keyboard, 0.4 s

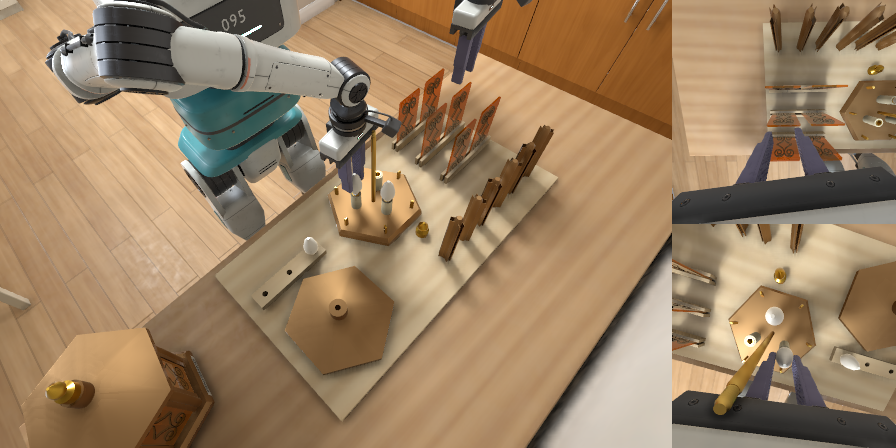R -18 654 506, 0 100 0, -61 0 -80, 31. L 243 569 736, 0 100 0, -62 0 -79, 40. Base. Camera 781, -7 85 52, 100 8 0

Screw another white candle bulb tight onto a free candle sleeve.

R> f1 s1 q17 z10
